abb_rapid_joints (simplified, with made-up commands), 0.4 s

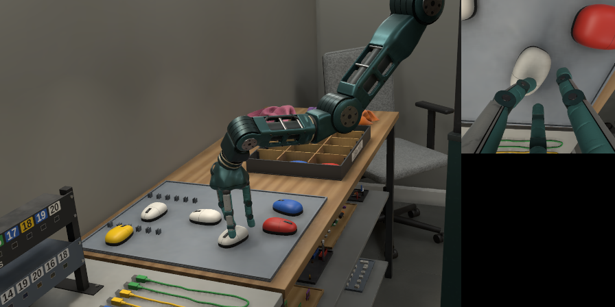R joints -69 39 59 -32 -84 -111, 308 474 64, -9 1 -100, -100 0 9, 46, tips 0 -12 159, 33 19 164, -37 21 164. Torso joints 710. Base. Camera -640 1422 701, 67 -67 -32, -72 -69 -7
MoveAbsJ [-69.3,38.9,58.5,-32.1,-84.4,-111.2], v10, fine, tool0;
g_MoveTo 45.6;
Set_thumb [0.0,-12.0,158.8];
Set_index [33.2,19.2,164.2];
Set_middle [-37.1,21.4,164.1];
Set_torso [710.3];
Set_base [0.0,0.0,0.0];

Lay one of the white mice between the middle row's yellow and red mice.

g_MoveTo 52.6;
Set_thumb [0.0,-23.3,160.2];
Set_index [37.1,21.8,164.1];
Set_middle [-37.1,21.5,164.6];
Set_base [0.1,0.0,0.0];
